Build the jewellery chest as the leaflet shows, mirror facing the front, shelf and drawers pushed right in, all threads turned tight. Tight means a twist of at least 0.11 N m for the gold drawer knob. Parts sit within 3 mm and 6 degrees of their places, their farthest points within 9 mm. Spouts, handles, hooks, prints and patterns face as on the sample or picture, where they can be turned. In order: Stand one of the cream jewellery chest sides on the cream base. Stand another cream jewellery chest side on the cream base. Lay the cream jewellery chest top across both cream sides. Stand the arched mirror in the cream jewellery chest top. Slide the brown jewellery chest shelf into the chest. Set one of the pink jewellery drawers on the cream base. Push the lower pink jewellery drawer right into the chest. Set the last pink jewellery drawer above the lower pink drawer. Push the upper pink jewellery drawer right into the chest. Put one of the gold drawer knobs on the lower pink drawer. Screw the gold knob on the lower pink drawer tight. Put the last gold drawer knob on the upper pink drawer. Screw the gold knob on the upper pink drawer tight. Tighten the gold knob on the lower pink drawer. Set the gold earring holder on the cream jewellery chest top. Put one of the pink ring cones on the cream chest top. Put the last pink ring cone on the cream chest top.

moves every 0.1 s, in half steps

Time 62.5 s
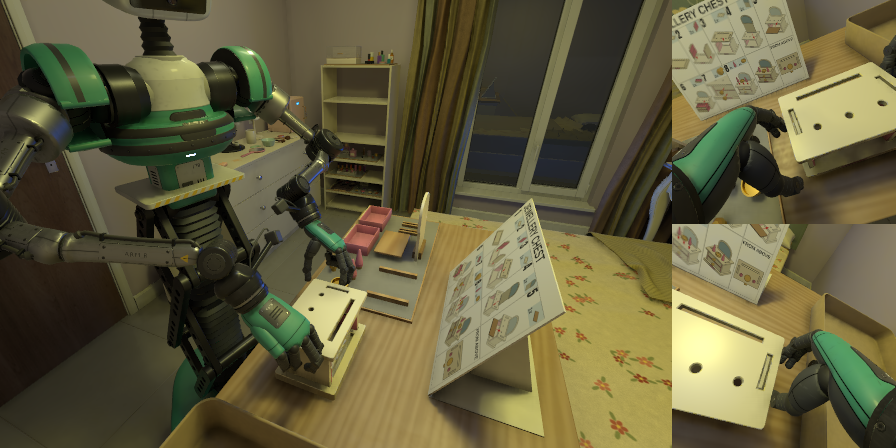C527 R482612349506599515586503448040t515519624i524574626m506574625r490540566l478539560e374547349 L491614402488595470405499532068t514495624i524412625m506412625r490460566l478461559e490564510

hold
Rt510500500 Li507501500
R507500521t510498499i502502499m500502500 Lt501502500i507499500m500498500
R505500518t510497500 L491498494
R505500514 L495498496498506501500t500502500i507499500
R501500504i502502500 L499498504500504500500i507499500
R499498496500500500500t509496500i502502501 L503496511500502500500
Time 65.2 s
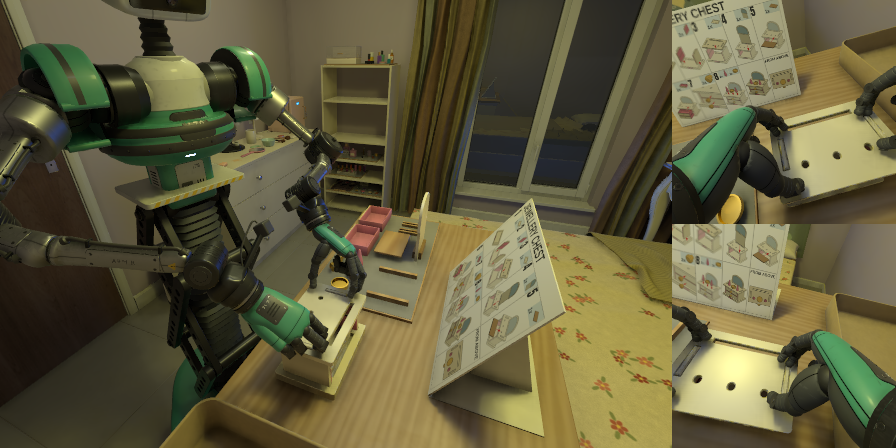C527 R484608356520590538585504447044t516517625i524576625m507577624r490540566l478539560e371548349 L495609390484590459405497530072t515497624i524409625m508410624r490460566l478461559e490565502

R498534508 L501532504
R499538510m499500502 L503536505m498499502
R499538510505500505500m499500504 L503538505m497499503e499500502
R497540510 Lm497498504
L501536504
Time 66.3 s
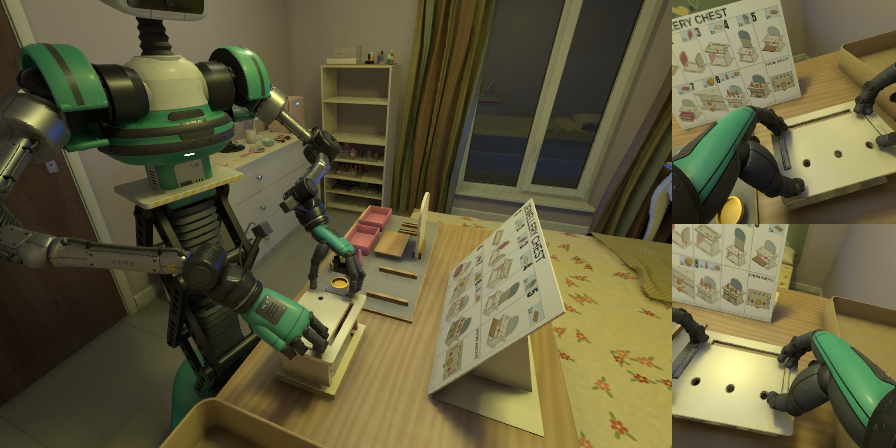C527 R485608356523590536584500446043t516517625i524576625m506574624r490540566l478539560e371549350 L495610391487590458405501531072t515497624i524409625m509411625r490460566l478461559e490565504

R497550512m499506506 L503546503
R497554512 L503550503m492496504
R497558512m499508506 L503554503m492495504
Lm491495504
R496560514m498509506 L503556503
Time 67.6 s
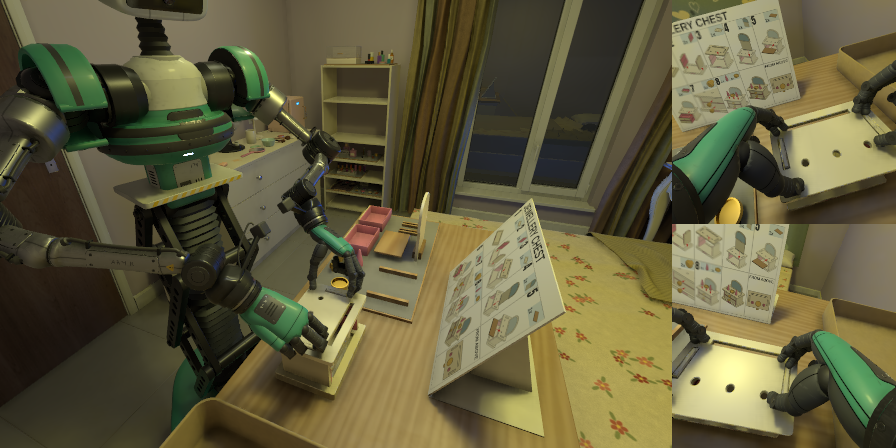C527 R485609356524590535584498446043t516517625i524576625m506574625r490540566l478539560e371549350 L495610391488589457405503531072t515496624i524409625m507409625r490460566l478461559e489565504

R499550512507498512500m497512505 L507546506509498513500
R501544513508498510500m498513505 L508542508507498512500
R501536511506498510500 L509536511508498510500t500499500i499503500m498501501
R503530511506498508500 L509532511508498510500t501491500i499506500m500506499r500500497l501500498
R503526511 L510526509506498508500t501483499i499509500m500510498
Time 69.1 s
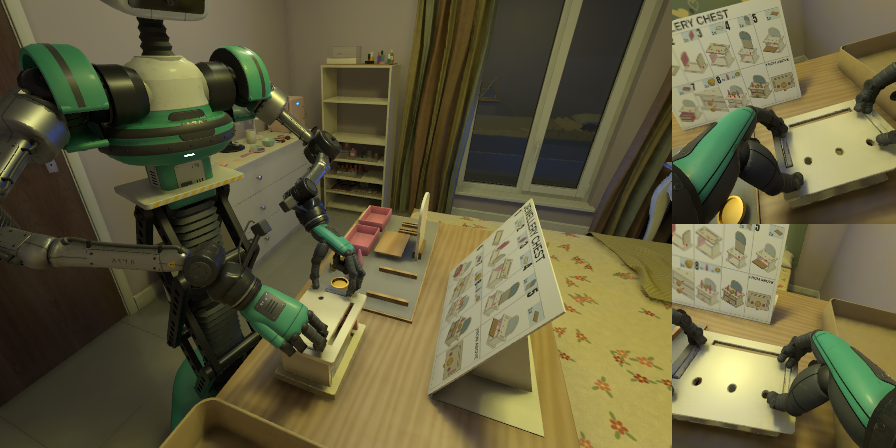C527 R485608357525591534584498445044t516517625i524576625m505576626r490540566l478539560e370549350 L495610392488589457405502531065t517491624i523411625m509411624r490459560l479460554e489565506

R505522512m502514502 L505518505t499504500r500500503
R506522514 L506520508l501501502
Rm501514502 Lr500500502
L506520508t498503500m497499501
R506520510 Ll500500501
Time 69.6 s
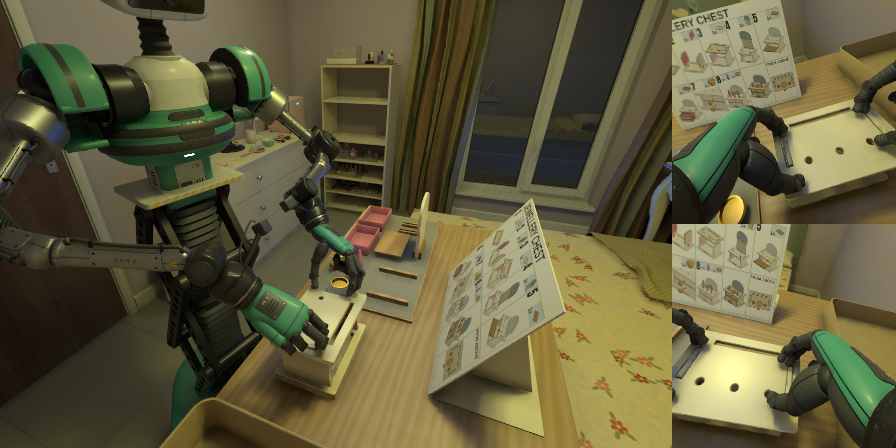C527 R485608358525591534584498446045t516517625i524576625m507577625r490540566l478539560e370550350 L495610392487589457405502532067t517493624i523411625m509411624r490459564l479461557e489565506

hold
hold
R504524509m500512503 L507522506
R504526509 L507526506
R503530511m500511504 L506530508r500500501
R503534511 L508534508
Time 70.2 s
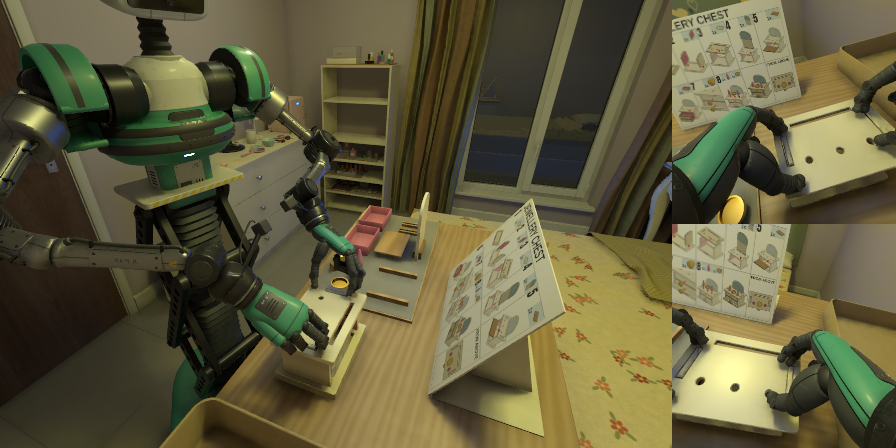C527 R485609358525591534584497446045t516517625i524576625m507578625r490540566l478539560e370550350 L495610392487589456405502532067t518493625i523411625m510411624r490459564l479461558e489565507

R505536514 L508536510
R504536516m499510504 L508536510
R506536516 L509536511
R506536516 L509536511
Rm499509505 L509536511
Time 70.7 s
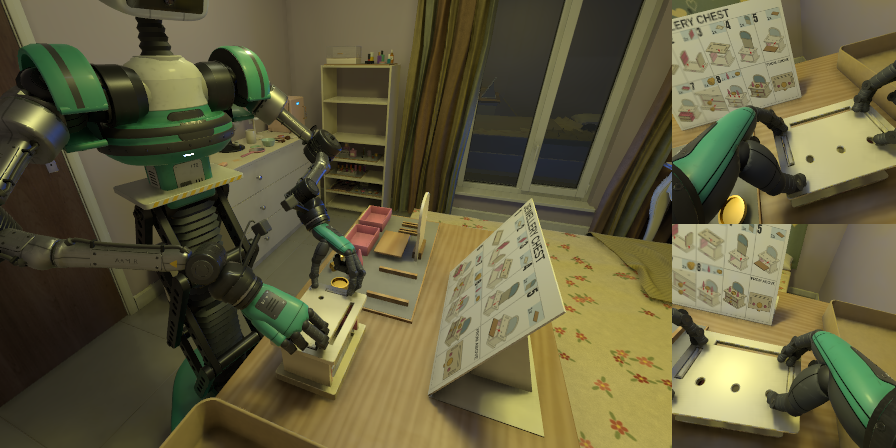C527 R485609359526591533584496445045t516517625i524576625m506578624r490540566l478539560e370551351 L495610393487589456405502533067t519493624i524411625m511411624r490459565l479461558e489565507

R504536516
Rt499501499m500509505
Rm500509505
hold
Rm500508505
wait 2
R504538516m500508505 L509536511
R503538518
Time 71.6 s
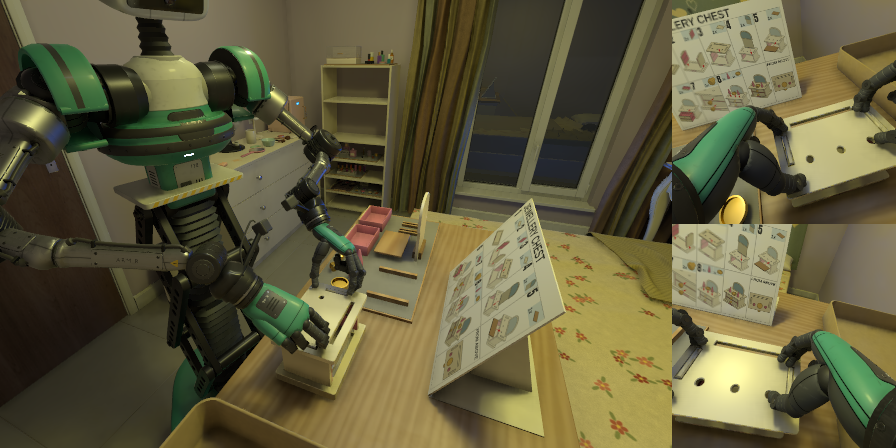C527 R486609359526591533584496445044t515518624i524576625m506577625r490540566l478539560e370551351 L496610393487589456405502533067t519493624i524411625m511411624r490459565l479461558e489565508

R503538518 L509536513
R503538518 L509536511
R504538516t500499501 L508536510
R502538515 L508536508
Rm500508505
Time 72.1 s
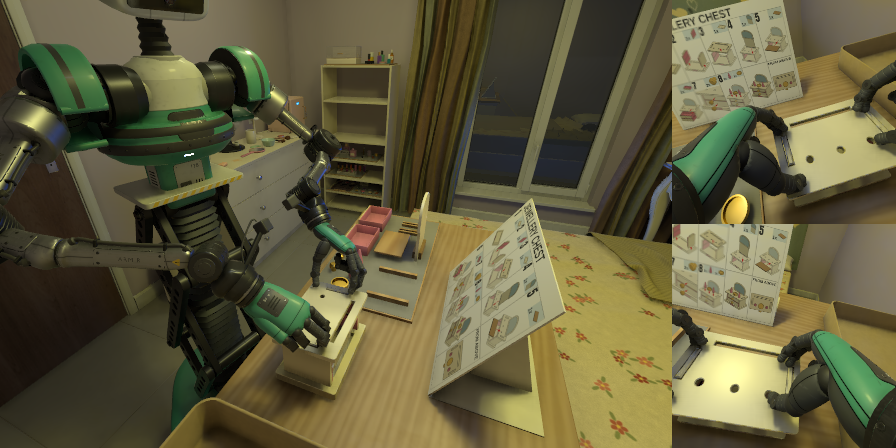C527 R486609360526591533584496445045t515517625i524576625m506577625r490540566l478539560e370551351 L496610394487589456405502532068t519493624i524411625m511411624r490459565l479461558e490564509

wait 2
R503536513 L507534506
R503534511506496508500 L505530505
R502526509505498505500m499508504 L505524504504498501500
R500520508 L503518503
R499512504503498503500 L502510501
R499504502501498502500 L500502500502498501500
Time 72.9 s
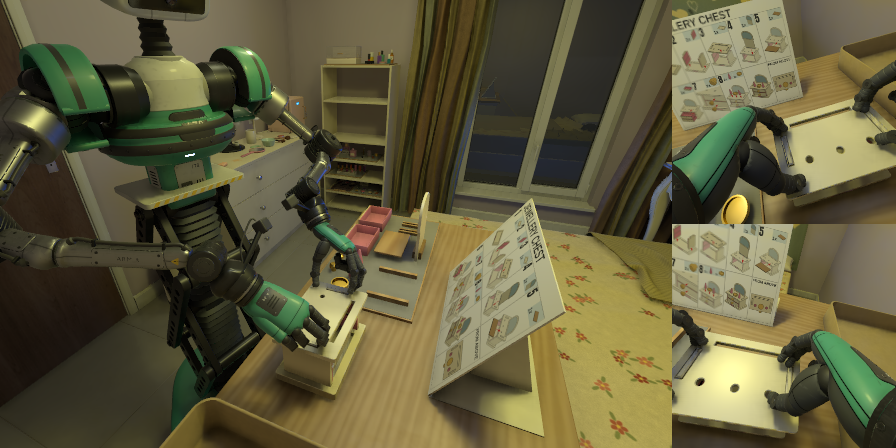C527 R485608360527590533584495446045t515517625i524576625m506577627r490540566l478539560e369551351 L496610394487589456405502532068t518494625i523411625m509411624r490459565l479461558e489565508

R500496500m500507502 L500494500e504494499
R501488498502500501500m500506501 L502488501499500502500
R503484497m500505500 L501484498t499502500i500499500r500501501l500500501
R500486500m500496497 L498486499
Rm500494497 L498490499t500501500r500500501
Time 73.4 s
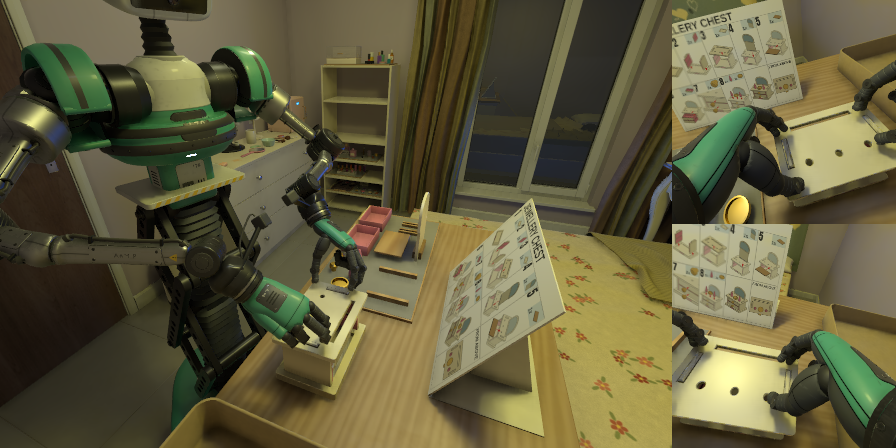C527 R486605359527590534584495446047t515517625i524576625m506582628r490540566l478539560e368550350 L496607394487589456405502532071t515496625i523410625m506410625r490460566l478461559e490564508

Rm500495497
R500500500
hold
L500502500
R500504500 L500506500
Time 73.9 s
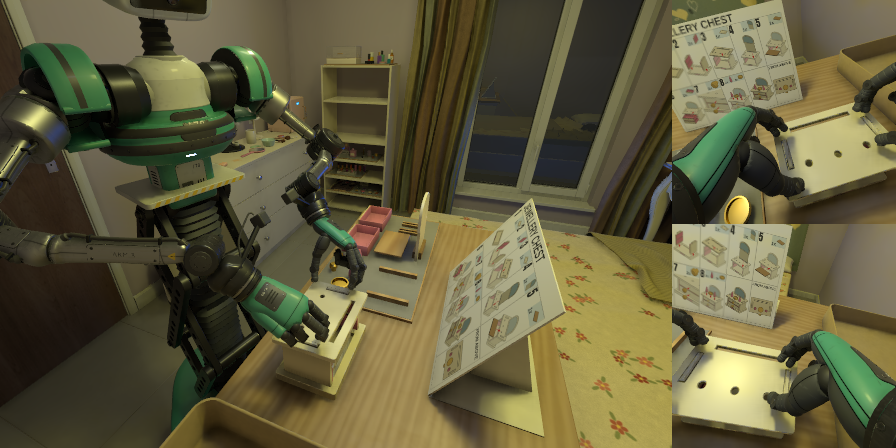C527 R485605359527590534584495446045t515517625i524576625m506577625r490540566l478539560e368549350 L496607394487589456405502532071t515496625i523410625m506410625r490460566l478461559e491563508

R500508500 L500510500
R499516502 L499516502
R499520502e504502501 L499520502
R499524502 L499522502
R499522502 L499522502
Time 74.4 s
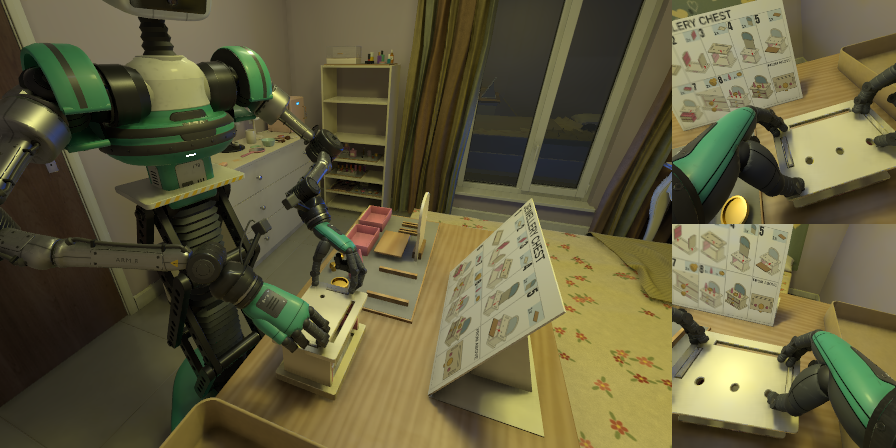C527 R486609359527590534584495446045t515517625i524576625m506577625r490540566l478539560e369550350 L496610394487589456405503532071t515497625i523410625m507411624r490460566l478461559e490564509

R498520501 L499528502502500501500m499499501
R498526501 L499532502
R500528500m500498501 L498534499m499498502
R500530500t499499500 L499536498t498501500m498498502
R499530498 L497536495
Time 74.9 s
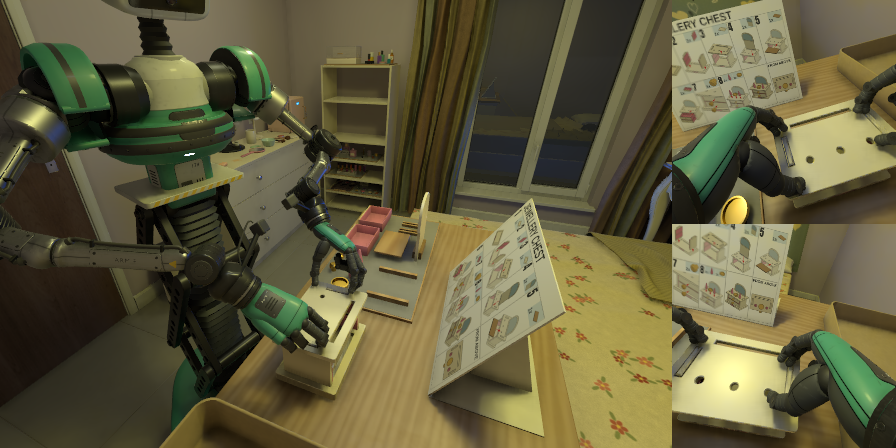C527 R485609359528590533584494446044t516517624i524576625m507578625r490540566l478539560e369550351 L496610394488588455406503533071t517496624i523410625m508411624r490460566l478461559e489564509

Rm500497500 Lt497501500
L497536495m497498502
Lt497501500
Rt497500500 Lt497501500m497497502
Lt497501500m497497503
Rt496500500m499496500 Lt497501500
hold
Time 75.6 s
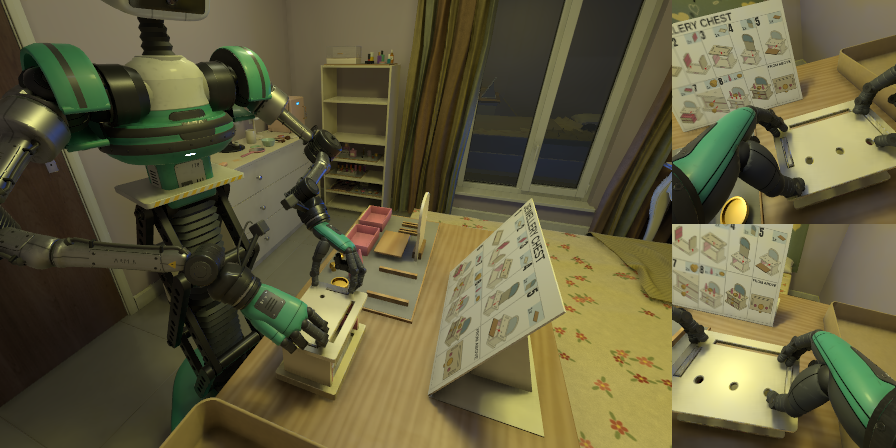C527 R485609359528590533584494446044t517517624i524576625m507577625r490540566l478539560e369550351 L496610394488589455406504533071t515497624i523410625m506411625r490460566l478461559e489565508

Rm498496500 Lt497501500m497496502
R499530498t495500500 L497538495
Lm498495502
R497530495 L497538495t497501500
R497532495m499495500 L496538493
R498532493m499495501
R495534495t495500501 L498538493m498495502
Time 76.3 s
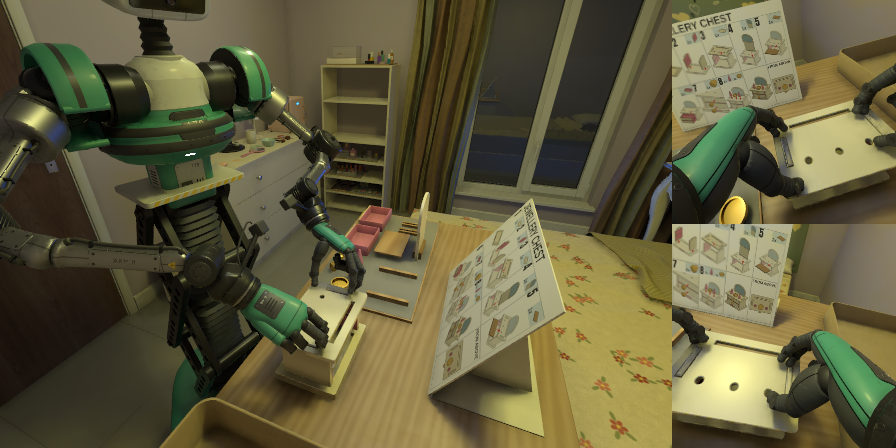C527 R485609359528590533584494446045t516517624i524576625m506577625r490540566l478539560e369550351 L496610393489589455405504532071t515496624i523410625m506410625r490460566l478461559e489565508

R495534495 L498538493
Rt494501500
Rm499495500 Lt498502500
Lm499494502
hold
Rm499495499
Rt496503500i500497500m499496499 Lt499498500i500503500m500500501
R497530495t498505500i500495500m500498500 L497534495t500492500i500508500m501508501
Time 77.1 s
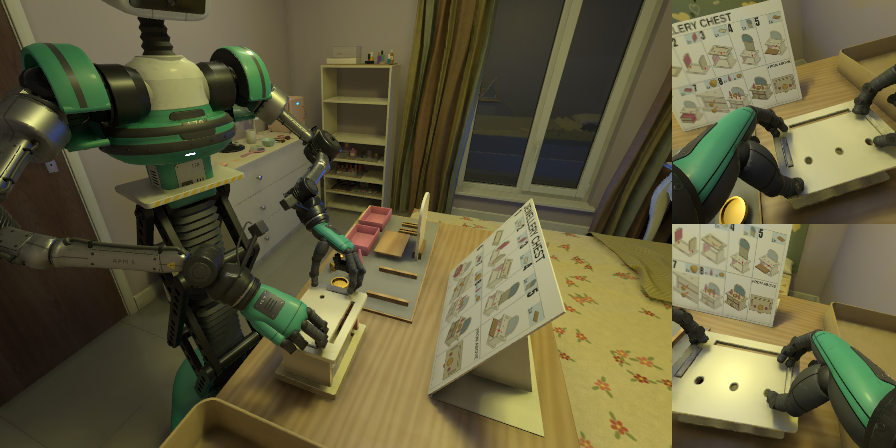C527 R485609359528590534584494446043t516517625i524574625m506577626r490540566l478539560e369550351 L496610393488589455405504532070t515496624i523412625m506410625r490460566l478461559e489565507

R497524495t499505500i500495500m500499500 L497528495t500488500i500512500m501512500
R499514498499500502500i500496500 L499516496502500501500t500487500i500512500
R501500498498500499500t498506500m499499500 L501502498500500500500t500487500i500512500m499512500
R502482499498498499500 L503482505500500500500t499488500i500505500m499512500e511488507
R500464500497496497500t499507498i500497499m499496499 L511458513501500498500t499490500i500505500
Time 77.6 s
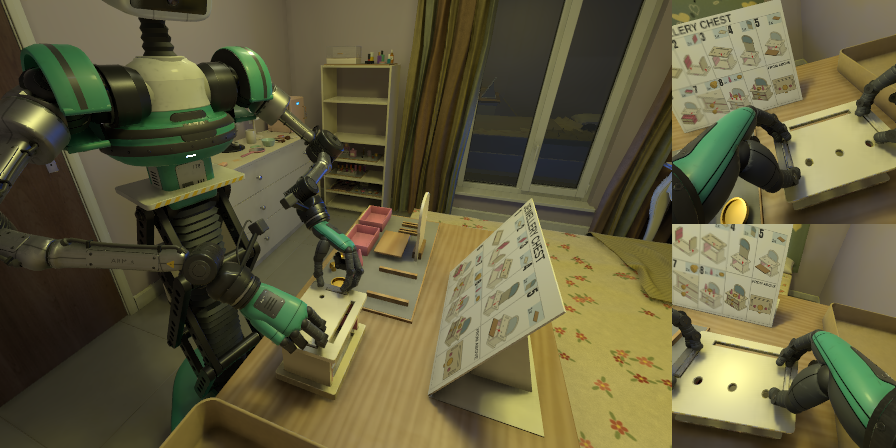C527 R485607358527590533585494447035t515523625i524569625m506577625r490540566l478539560e368550350 L496608393489589456405504532040t515481624i523428625m507424625r490460566l478461559e490565508

R492456498493488496500t500507498i500496499m500494499r500500498l501500499 L528440528505500497500t500494499i500505499m499503499r500500499
R485462494486480496500t500507498i500496499m500494499l501500498 L544438545507502498500t500493499i500507499m499503499r500500498l501500499
R480476488483474495500t499498501i500502501m500497501r499500500l501500500 L561442558511502499500t500499500i500501500m500504500r500501500l501500500
R479488486481470495500t500502500i500500501m500498500r500500501l500500501 L573450566513504497500t500500501r500500501
R478496483478466496500t501512497i499495499m500494498r500501498l500500499 L578454571513504497500m500503501l500500501e520438555
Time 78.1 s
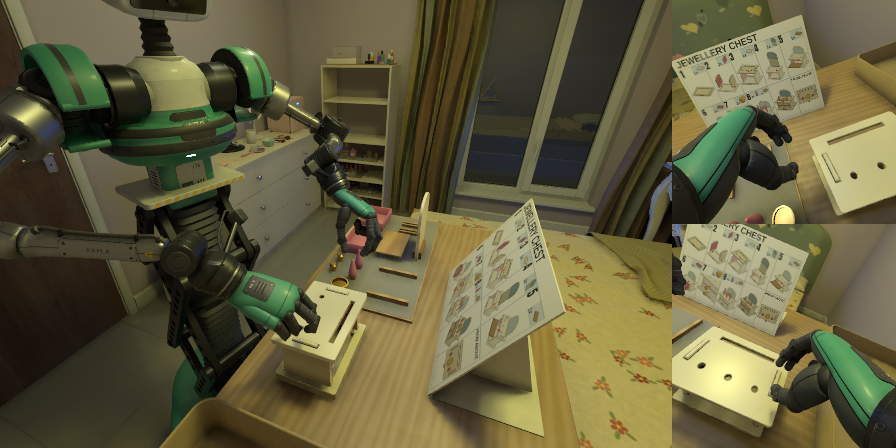C527 R481600356525593525593484467025t515529623i524567625m506570625r490540566l479539559e363544347 L510593407490593463406504535031t515476624i523432625m506429625r490460566l479461559e496554518

R478494482478466496500t500497501i500502500m500499500r500500501l500500501 L577458573513504497500t501487497i499506499m500505499r500499499l500500499e515436558
R478494483479466494500r500500501l500500501 L576464577513502497500t499500500i500499500m500501500r499500500l500500501e509440558
R475494485479466494500 L578470579513502497500t499503500r500500501
R475494485479466494500 L580472580513502497500r500500501l500500501
R477494485479466494500 L578472577513502497500
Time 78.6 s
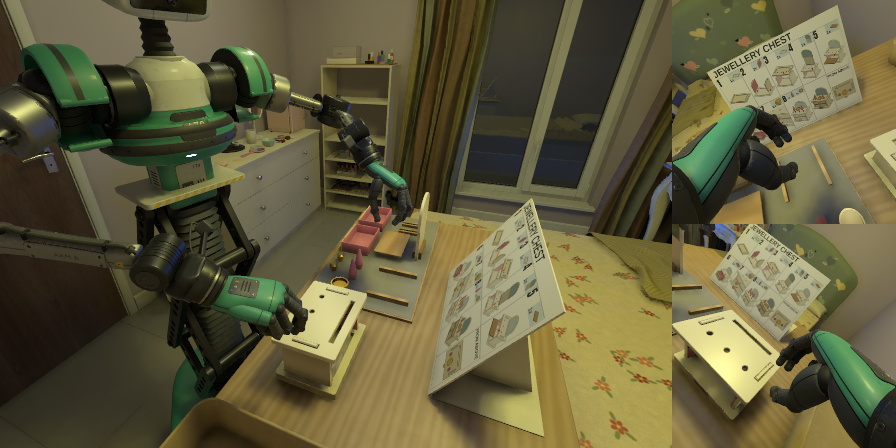C527 R475598351524596514597476499029t515525625i524569625m506569625r490540566l479539560e359538346 L530585427492596475407502537030t515475624i523431625m506431625r490460567l479461560e497539533

R475496485478466496500 L578476579513502497500
R475494485478466496500 L578476579513502497500
R475494485479466494500 L577478583511502497500
R475494485479466494500 L572482584507502498500
R475496485479466494500 L569492589504500499500
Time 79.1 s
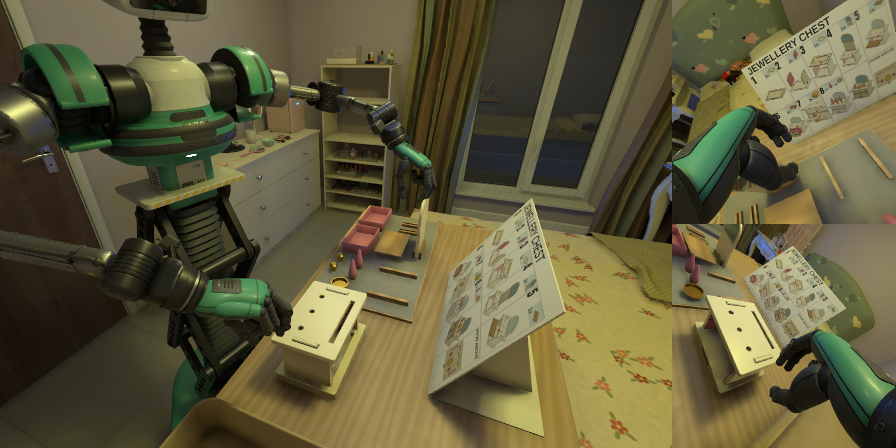C527 R469597347526597502591475531029t515525625i524569625m506569625r490540566l479539560e355537346 L550580449493598483408500539030t514476624i523431625m506431625r490460567l479461560e494529543

R476494483478466496500 L563500594
R476494483478466496500 L559506595
R476494483479466494500 L553508587
R475496485479468494500 L540506567
R476496483477468494500e490490499 L527504545
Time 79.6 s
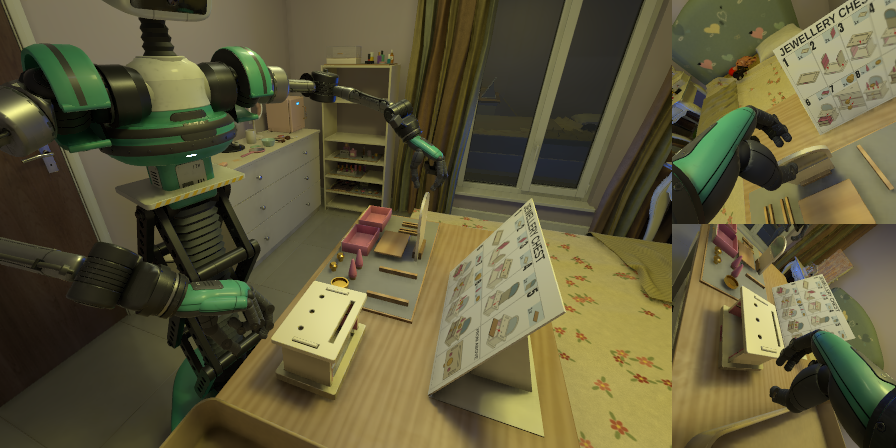C527 R463595342531595492577480561029t515525625i524569625m506569625r490540566l479539560e352537347 L563581469493598484408500539030t514476624i523431625m506431625r490460567l479461560e489522551

R476496483477466494500 L513502522
R474494481478466496500
R476496483480468497500
R477496485483472495500
R482498489486478496500
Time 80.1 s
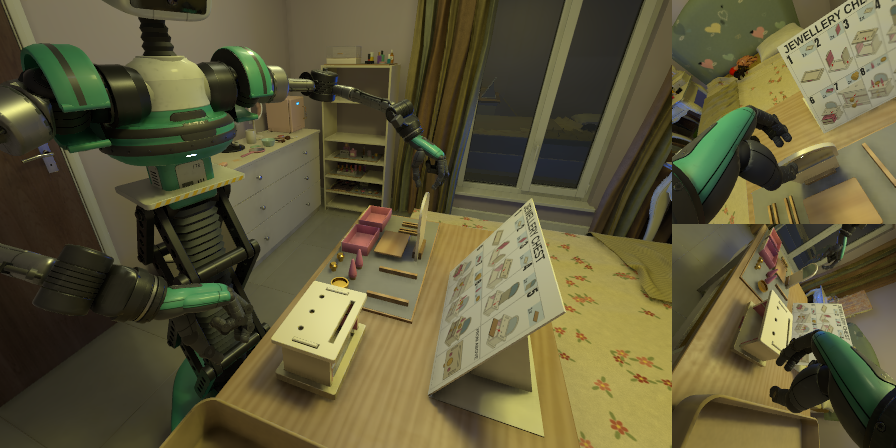C527 R457594338539591484557490582029t515525625i524569625m506569625r490540566l479539560e350535347 L564582471493598484408500538030t514476624i523431625m506431625r490460567l479461560e488521552

R488498492490484497500
R495498496494492498500
hold
hold
L500514500
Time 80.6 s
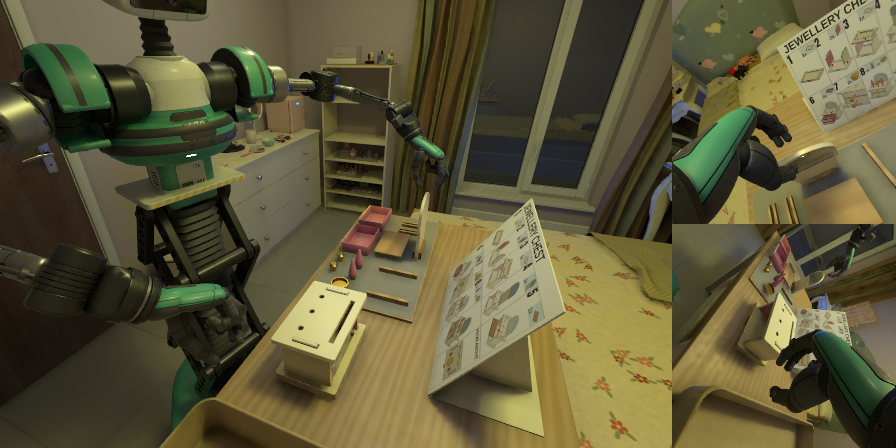C527 R456594337541590483552493585029t515525625i524569625m506569625r490540566l479539560e349535347 L564582471493598484408500538030t514476624i523431625m506431625r490460567l479461560e488521552

L501528498
L501550498500502500500
L502560499
L502558499
L501544498498500499500
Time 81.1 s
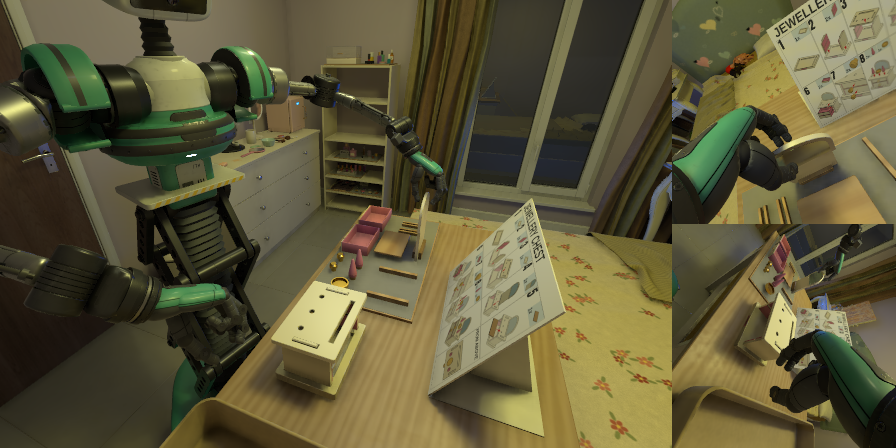C527 R456594337541590483552493585029t515525625i524569625m506569625r490540566l479539560e349535347 L564594471493598484408500539030t514476624i523431625m506431625r490460566l479461560e490525550

L500528500
L499514502
L499506502
hold
hold
Lt501498500i500502500m500502500
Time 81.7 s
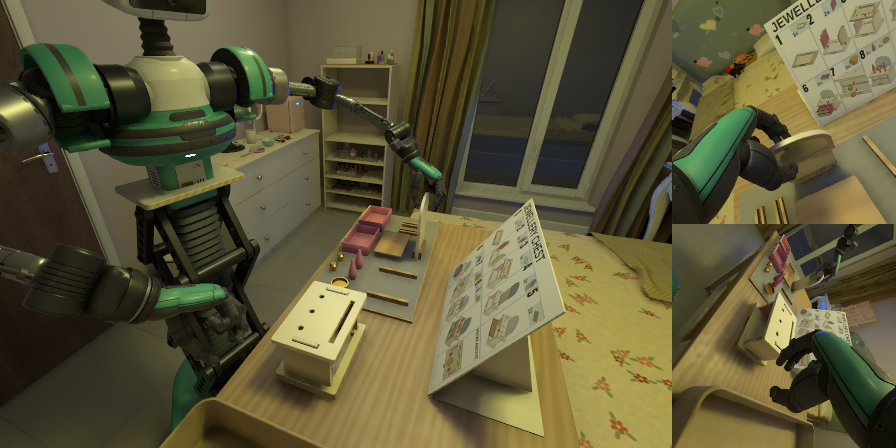C527 R456594337541590483552492585029t515525625i524569625m506569625r490540566l479539560e349535347 L564597471494598483408501539030t514476624i523431625m506431625r490460565l479461560e490526549

Lt501496500i500504500m500504500r500500501
Li500504500m500504500
Lt500496500i500504500m500504500
Li500504500m500504500
L500504500t500497500i500504500m500504500
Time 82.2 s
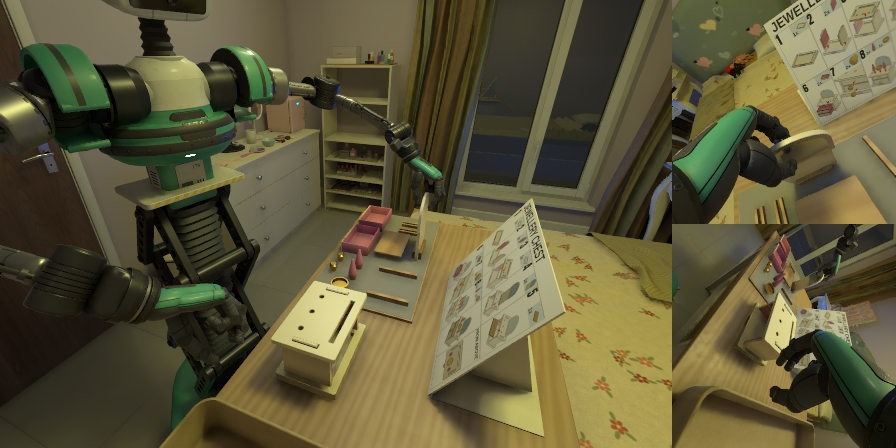C527 R456594337541590483552492585029t515525625i524569625m506569625r490540566l479539560e349535347 L564597471494598483408501539019t515471624i523436625m506436625r490460565l479461560e490526549

Lt500497500i500504500m500505500
Lt500497500i500504500m500505500
Lt500497500i500504500m500505500
Lt500497500i500505500m500505500
Lt500497500i500505500m500505500
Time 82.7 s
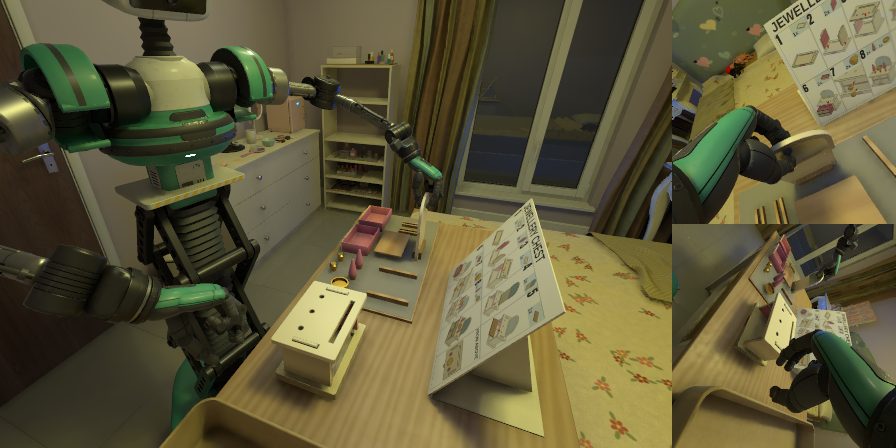C527 R456594337541590483552492585029t515525625i524569625m506569625r490540566l479539560e349535347 L564597470494598483408501539008t515466624i523443625m506443625r490460565l479461560e490526549

Lt500497500i500505500m499500500
Li500501500m500499500
Lt500493498i499504498m500505498r499500500l500500499
Lt501485494i498508496m500509496r500500498l500500497
Lt502478491i498511495m499511494r500500497l501500497
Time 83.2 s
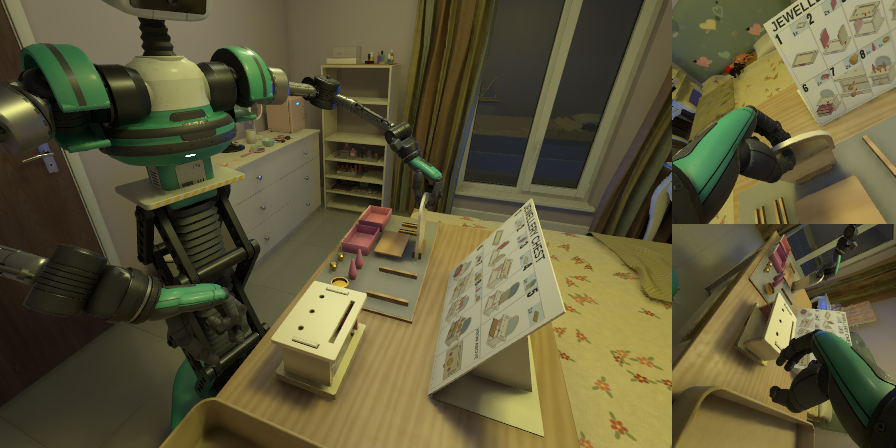C527 R456594337541590483552492585029t515525625i524569625m506569625r490540566l479539560e349535347 L564597471494598483408501539003t515464624i523446625m507446625r490460564l478461558e490526549

Lm499510495r500500497
Lr500500497l501499498
Lr500500497l501500498
Ll500500498
Lr500499497l500500498
L500500500
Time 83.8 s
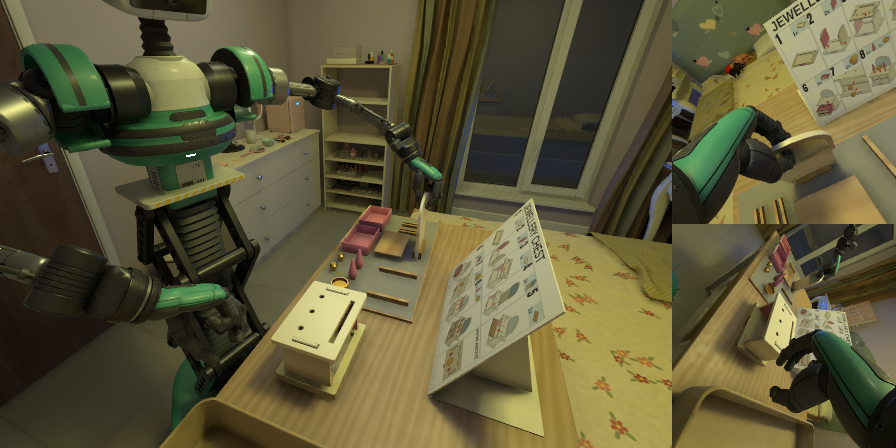C527 R456594337541590483552492585029t515525625i524569625m506569625r490540566l479539560e349535347 L564597471494598483408501539003t516464624i524446625m507446625r490459559l479460554e490526549

L500492500r500499498l500499498
L498480499
L497456495r500499498l500499498
L491436487
L479422469
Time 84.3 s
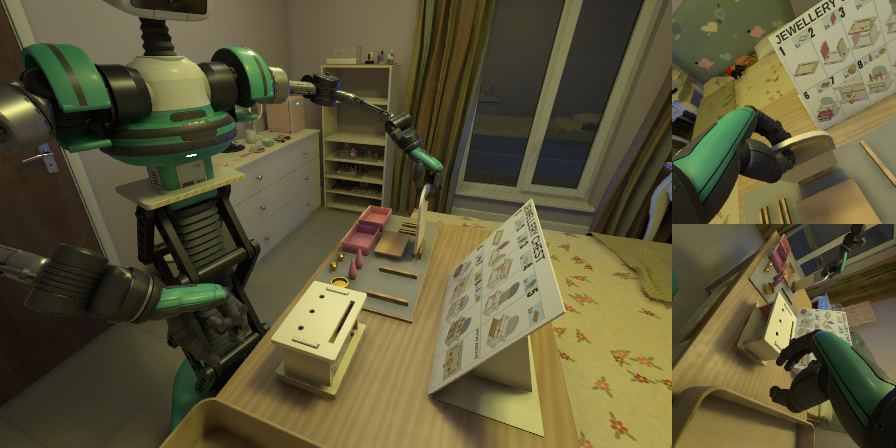C527 R456594337540590483552493585029t515525625i524569625m506569625r490540566l479539560e349535347 L563590469494598483408501539003t515464624i524446625m507446625r490458556l478459552e489524550

L468420452
L456428432
L447442419e519510474
L439454411e524518467
L437460410e529522456
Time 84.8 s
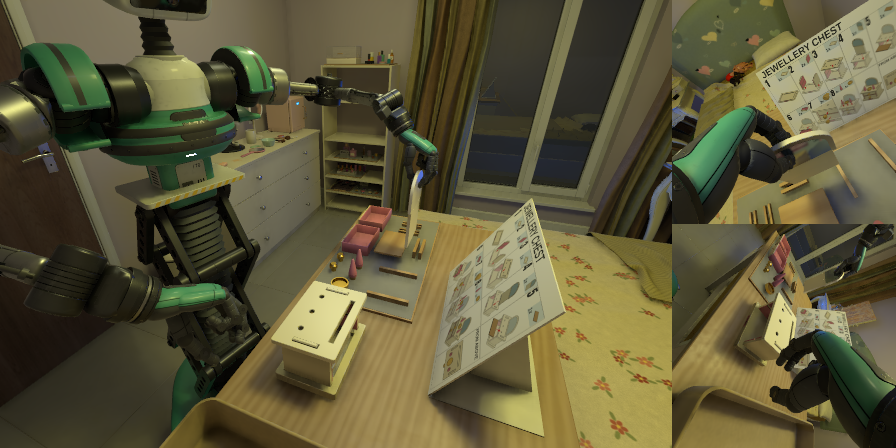C527 R456594337541590483552493585029t515525625i524569625m506569625r490540566l479539560e349535347 L550573450494598483408501539003t515464624i524446625m507446625r490458556l478459551e493525546

L432472409
L428478408
L425484409499500502500
L425488411
L423488410
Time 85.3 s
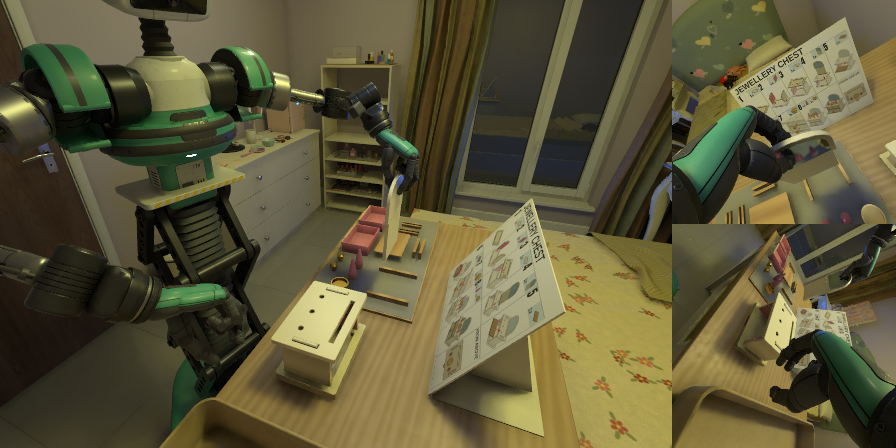C527 R456594337540590483552493585029t515525625i524569625m506569625r490540566l479539560e349535347 L532568427493598483408500539003t515464624i524446625m507446625r490458556l478459551e500534531

L423488409
L426490407e518524403
L430492406e513518398
L438494402e507514392
L445502398e500514388
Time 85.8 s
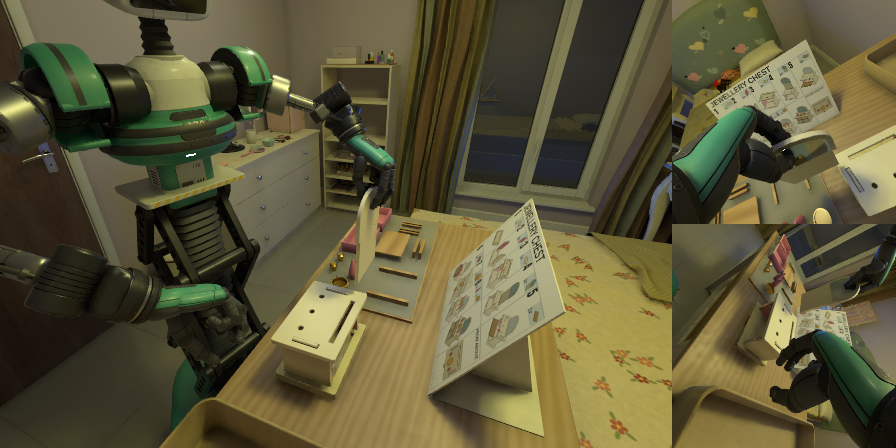C527 R456594337540590483552493585029t515525625i524569625m506569625r490540566l479539560e349535347 L514566403493598484408500539003t515464624i524446625m507446625r490458556l478459551e504540506

L452502394500500500500t503479492r499499500l500499500e492508386
L454504394e485504388
L457504399e479500397
L461506408e475498408
L469504425
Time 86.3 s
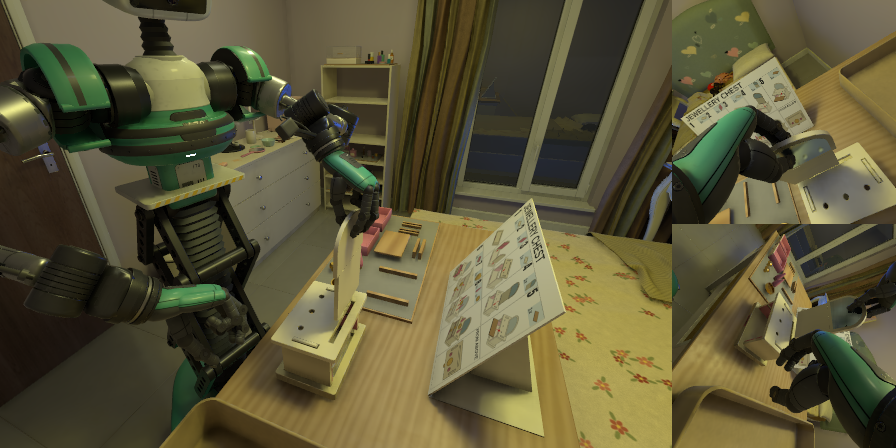C527 R456594337540590483552493585029t515525625i524569625m506569625r490540566l479539560e349535347 L504568377493598484408500539003t516464624i524446625m507446625r490457556l478458551e500541479

L476506444
L485504463
L491502479
L496500491500500500500
hold
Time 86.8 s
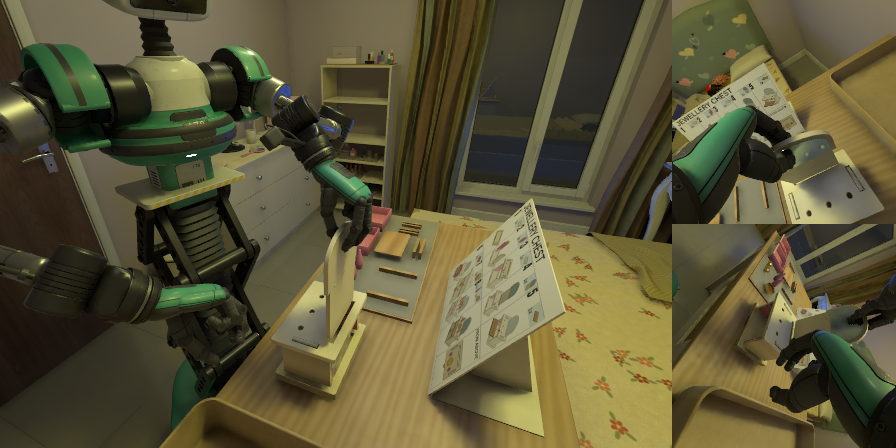C527 R456594337541590483552493585029t515525625i524569625m506569625r490540566l479539560e349535347 L501569369493598484408500539003t516464624i524446625m507446625r490457556l478458551e496540470

hold
L499500502
hold
hold
hold
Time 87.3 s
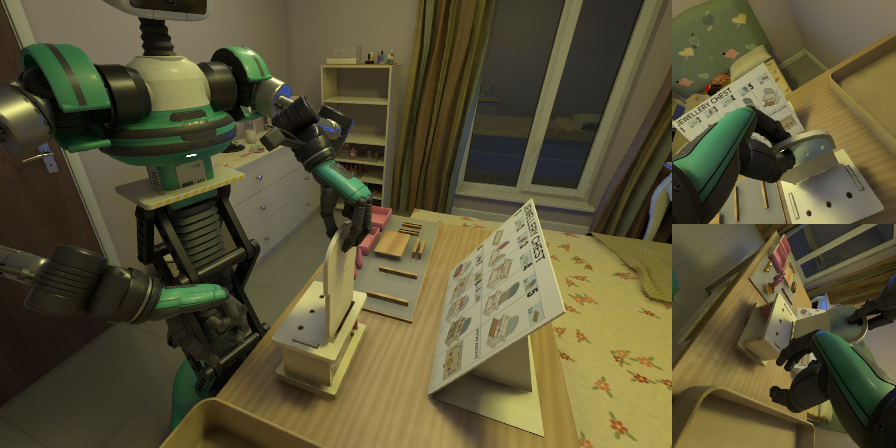C527 R456594337541590483552492585029t515525625i524569625m506569625r490540566l479539560e349535347 L501569370493598484408500539003t516464624i524446625m507446625r490457556l478458551e496540470

Re500520506
Re499532510
Re501538513
Re500538515
Re502542517
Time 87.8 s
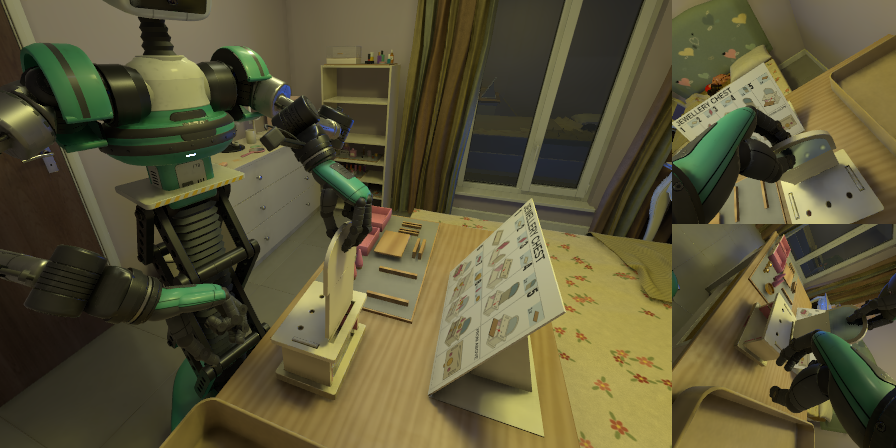C527 R456594337541590483552492585029t515525625i524569625m506569625r490540566l479539560e349542349 L501569370493598484408500539003t516464624i524446625m507446625r490457556l478458551e496540470

Re505544518
R500500500e507548521
Re510548524
Re513550527
Re511538522
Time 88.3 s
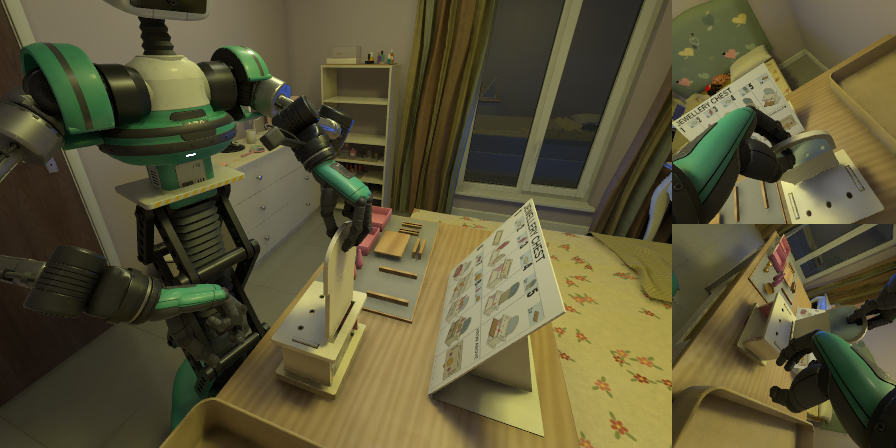C527 R456594337541590483552492585030t515525625i524569625m506569625r490540566l479539560e350554355 L501569370493598484408500539003t516464624i524446625m507446625r490457556l478458551e496540470

hold
R500498500
hold
hold
L499500502501498498500
L499502504501498496500
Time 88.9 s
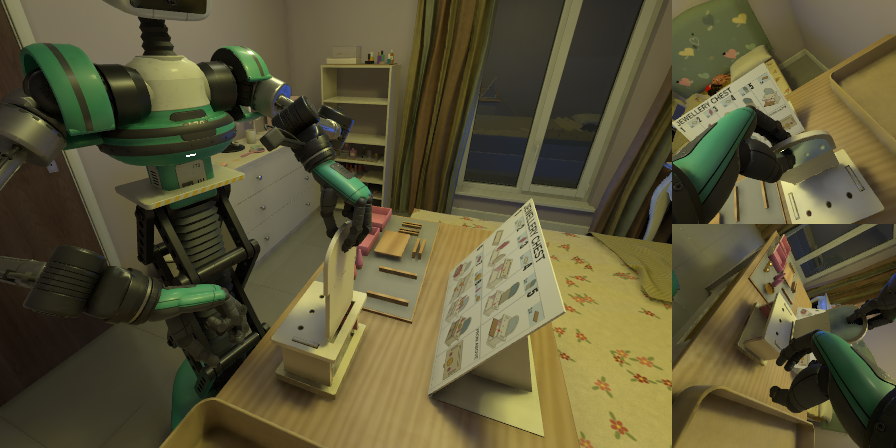C527 R456594337541590483552493585030t515525625i524569625m506569625r490540566l479539560e351557356 L501569370493599484408500539003t516464624i524446625m507446625r490457556l478458551e496540470

L499504504
L501506504501498498500
L501504502501498498500t504479491
L499500502
hold
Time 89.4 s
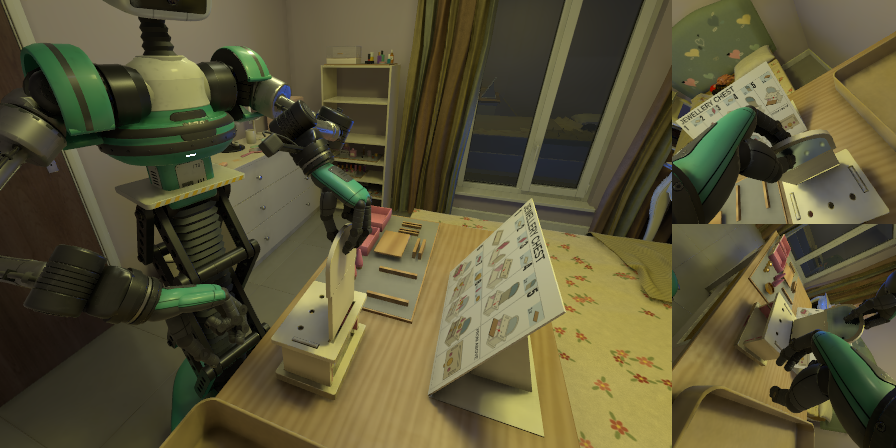C527 R456594337541590483552493585030t515525625i524569625m506569625r490540566l479539560e351557356 L501570370496599485407502537003t516463624i524446625m507446625r490457556l478458551e496541470

hold
L499500502500502500500
L499504502499504498500
L499510502
L500512500
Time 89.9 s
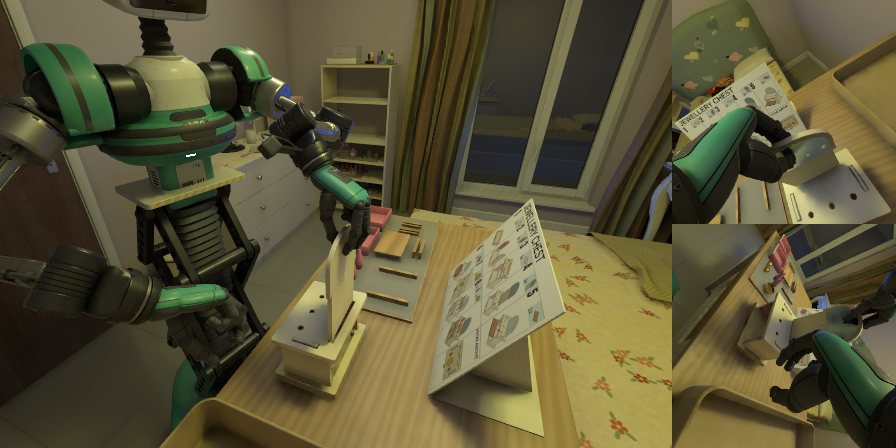C527 R456594337541590483552493585030t515525625i524569625m506569625r490540566l479539560e351557356 L501571371496599484408503539003t517463623i524446625m507446625r490457556l478458551e496541471

L500512500500502500500
L499512502
hold
hold
hold
L500506500
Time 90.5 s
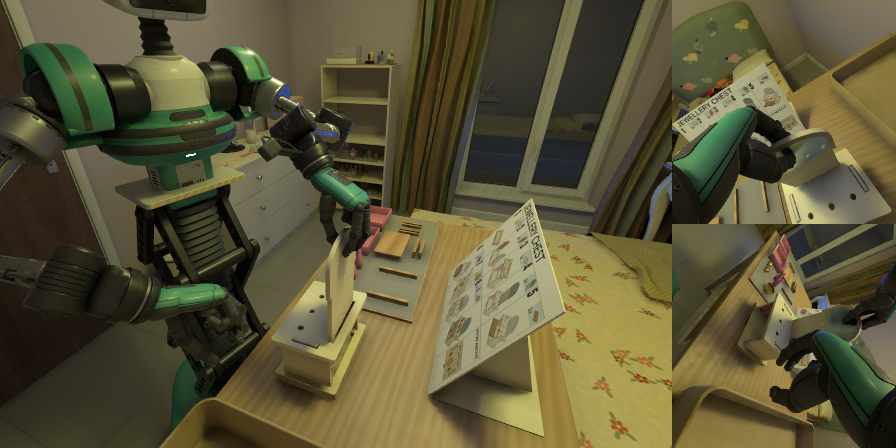C527 R456594337541590483552493585030t515525625i524569625m506569625r490540566l479539560e351557356 L501572370497599484408504540002t517463623i524445625m507446625r490457556l478458551e496542471

L500500500
L500492500t502480492i497511496m499511495
L500482500
L500478500
L498482499
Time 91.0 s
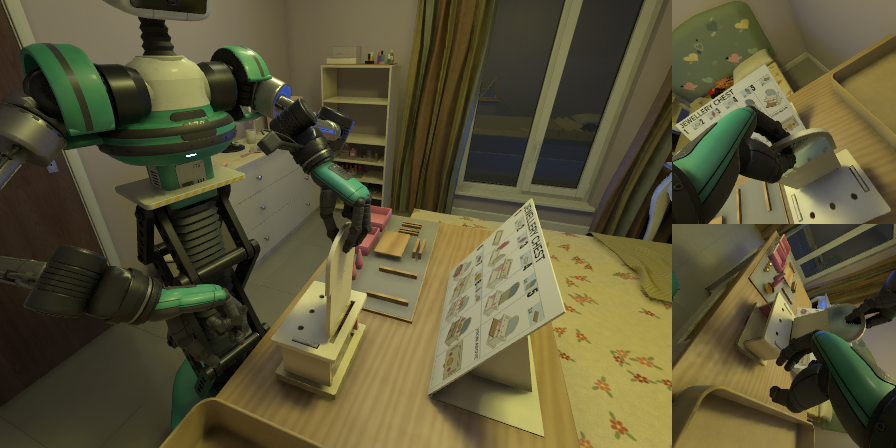C527 R456594337541590483552493585030t515525625i524569625m506569625r490540566l479539560e351557356 L501570370496599484408503540003t517463623i524445625m507446625r490457556l478458551e496541471

L498490501
hold
hold
hold
Ll501502501
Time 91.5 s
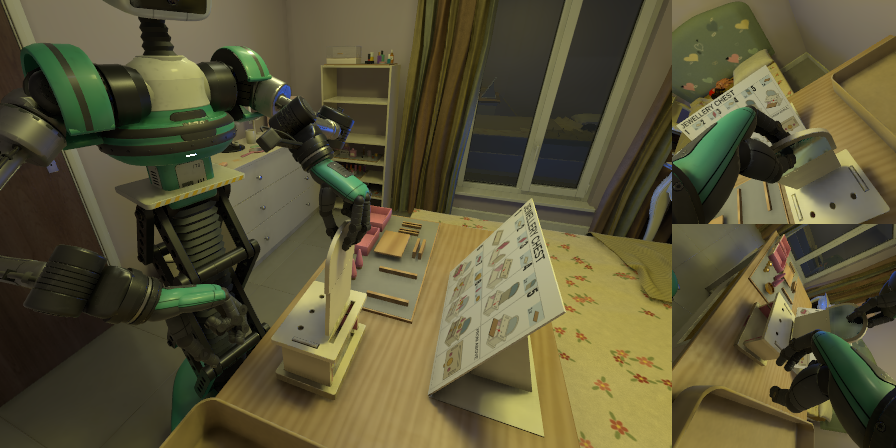C527 R456594337541590483552493585030t515525625i524569625m506569625r490540566l479539560e351557356 L501569371496599484408503540003t517463623i524446625m507446625r490457556l478458551e497541471

L500498500
hold
Ll502501501
hold
Ll501501502
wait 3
L499502502499502498500
L499504502497502495500
